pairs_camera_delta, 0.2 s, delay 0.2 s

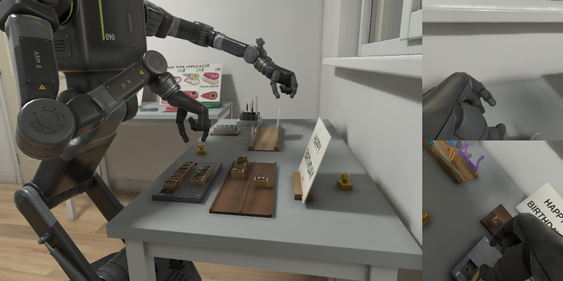R -45 -8 846, 4 97 25, 100 -6 6, 19, tips 15 23 124, 15 71 125, 6 44 74, -10 40 66, -21 40 59. L 260 -161 1064, -7 90 -42, -99 0 16, 19, tips 15 -23 124, 15 -70 125, 6 -44 75, -10 -40 66, -21 -39 60. Base. Camera 292, -4 -97 -25

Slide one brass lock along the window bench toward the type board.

R: position x=+0 y=+0 z=+0 rotation rx=+0.0 ry=+0.0 rz=+0.0 grip=-1 thumb thumb_x=+0 thumb_y=+0 thumb_z=+0 index index_x=+0 index_y=-1 index_z=+0 middle middle_x=+0 middle_y=+0 middle_z=+0 ring ring_x=+0 ring_y=+0 ring_z=+0 little little_x=+0 little_y=-1 little_z=+1 | L: position x=+0 y=+0 z=-1 grip=+1 thumb thumb_x=+0 thumb_y=+0 thumb_z=+1 index index_x=+0 index_y=+1 index_z=+0 middle middle_x=-1 middle_y=+0 middle_z=-1 ring ring_x=+0 ring_y=+0 ring_z=+0 little little_x=+1 little_y=+0 little_z=-1 | base forward=-3 left=+15 turn_left=-5.4
